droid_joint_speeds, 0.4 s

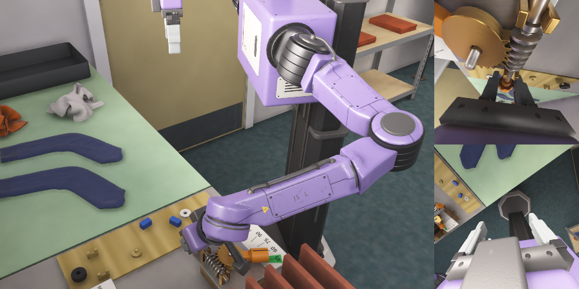R joints 136 8 81 94 102 105 -133, 353 67 364, 0 0 -100, 0 -100 0, 94. L joints 108 113 59 103 -40 -82 -60, 360 475 75, 23 -53 -82, 92 40 0, 33. Torso joints 729. Base. Camera 418 1063 749, -14 -80 -58, -98 18 0

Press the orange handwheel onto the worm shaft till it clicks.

[0.00, -0.03, 0.00, -0.02, 0.00, 0.01, 0.01, 0.00, 0.00, 0.01, 0.01, -0.04, -0.01, -0.02, -0.03, 0.75, 0.000, 0.000, 0.000, -0.005]
